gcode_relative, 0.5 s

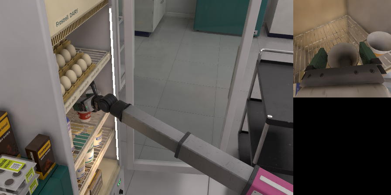R 362 1159 998, 32 89 -34, 94 -34 0, 88. Camera -713 586 1821, 81 18 -56, 24 -97 2

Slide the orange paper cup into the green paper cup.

G91 G1 X-14.8 Y-54.8 Z0.3 A0.0 B-0.1 C-0.3 S88.2
